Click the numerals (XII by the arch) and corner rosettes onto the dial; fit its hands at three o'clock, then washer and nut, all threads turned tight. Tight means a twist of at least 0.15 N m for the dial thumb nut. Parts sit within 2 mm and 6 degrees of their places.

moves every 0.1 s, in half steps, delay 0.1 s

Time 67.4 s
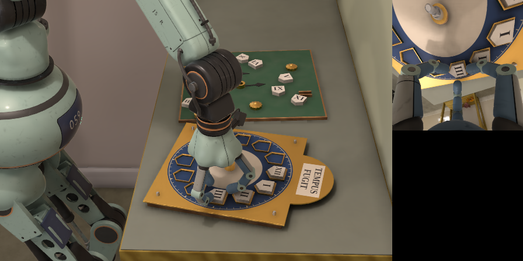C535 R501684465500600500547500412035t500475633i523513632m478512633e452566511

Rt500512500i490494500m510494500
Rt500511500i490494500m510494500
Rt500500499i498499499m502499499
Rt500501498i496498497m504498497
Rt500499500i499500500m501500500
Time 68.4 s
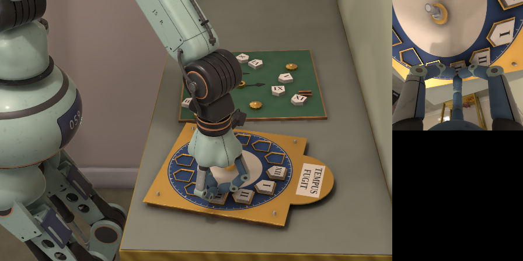C535 R501684465500600500547500412007t500488632i510505632m491505632e452566511

Ri499499500m502499500
Rt500500501i501500501m499501501
R500502500t500501501
R500506500i501501501
R500512500
R500514500
R500516500
R500524500
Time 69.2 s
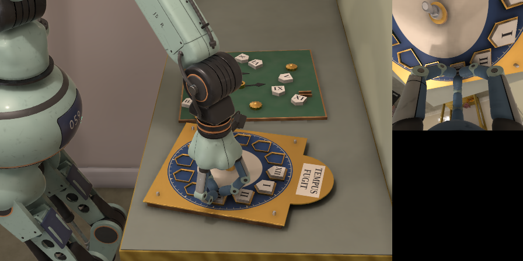C535 R501685465500600500547500412008t500488632i510506632m490506632e453567511

R500532500i500500501m500500501
R498538499t500499501
R498542499t500500501i499500501m501500501
R498544499t500502500i496498499m504498499
Rt500505500i494497498m506497498
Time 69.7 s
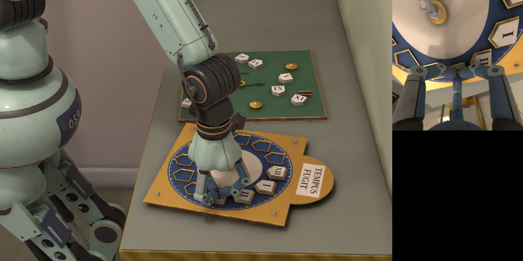C535 R501686465501600499547499412008t500488629i510506629m489506629e453568510

Rt500504501
hold
hold
R500526500t500501503i498499502m502499502
R500512500t500498504i501501503m499501503
R500494500t500495505i505503505m495503505
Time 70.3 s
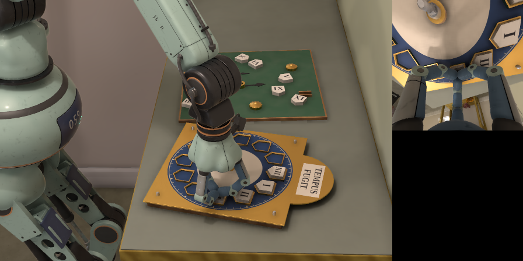C535 R501687465500600499547499412002t500491628i508504628m492504628e453568510

R499476502t500489505i510506505m490506505
R499462508t500481503i516509503m484509503
R500456517500498500500t500487501i512507501m488507501
R502458533500494500500i507504500m493504500
R502462548500490500500
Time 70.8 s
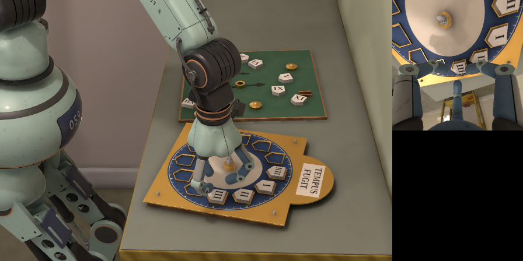C535 R501677469500600500549500413037t500473633i523513632m477513633e450562515

R503470568500488500500
R501476582500486500500
R502484598502482501500t500501500
R502490607502480501500
R503498611502478501500
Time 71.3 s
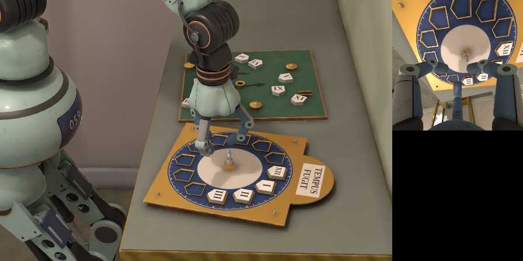C535 R501672489500600500560500420038t500473633i524513633m476513633e448553525

R503504611500478500500
R503510611502478501500
R504512609502478501500
R502516607502480501500
R502518602502482501500
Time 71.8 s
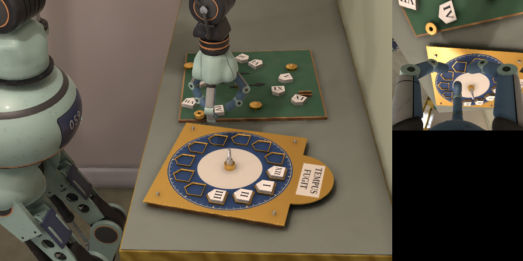C535 R502674522500600499576500435038t500473633i524513633m476513633e447548542

R502520591500484500500
R502522574500488500500
R501520556502490501500
R501518539503492499500
R502514522
